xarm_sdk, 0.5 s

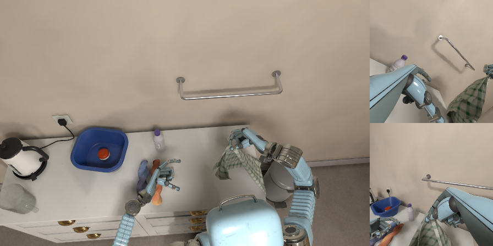R 440 -52 1223, -16 61 -77, 97 25 0, 0, tips 18 78 126, 18 96 125, 7 71 70, -10 65 58, -22 62 51. L 401 184 1042, -10 -98 -19, -100 10 1, 73, tips 16 -22 127, 16 -155 127, 7 -69 82, -9 -63 72, -21 -62 65. Camera -44 156 2232, 52 -2 -86, -7 -100 -2
right.set_servo_cartesian([440.0, -51.7, 1223.4, 179.9, -39.3, 104.8])
right.set_gripper_position(0)
right.move_thumb(18.2, 78.3, 126.2)
right.move_index(17.9, 95.9, 125.3)
right.move_middle(7.0, 70.5, 69.9)
right.move_ring(-9.6, 64.9, 57.6)
right.move_little(-22.1, 62.5, 50.6)
left.set_servo_cartesian([400.8, 184.2, 1041.6, 178.5, -79.1, -94.1])
left.set_gripper_position(577)
left.move_thumb(16.1, -22.4, 126.7)
left.move_index(16.2, -154.9, 127.5)
left.move_middle(7.0, -69.5, 81.6)
left.move_ring(-9.2, -62.7, 71.9)
left.move_little(-20.8, -61.7, 65.1)

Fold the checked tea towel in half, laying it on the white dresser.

right.set_servo_cartesian([469.8, -33.9, 1223.3, 180.0, -39.3, 95.6])
right.move_thumb(17.0, 93.6, 120.2)
right.move_index(20.7, 80.0, 120.7)
right.move_middle(7.6, 69.3, 66.9)
right.move_ring(-9.8, 65.2, 57.6)
right.move_little(-21.5, 62.4, 50.4)
left.set_servo_cartesian([419.6, 193.4, 1066.5, 177.2, -75.2, -83.3])
left.set_gripper_position(328)
left.move_thumb(16.1, -43.0, 127.8)
left.move_index(16.3, -130.7, 127.6)
left.move_middle(7.0, -69.4, 81.5)
left.move_ring(-9.4, -62.7, 71.9)
left.move_little(-19.8, -60.9, 62.7)
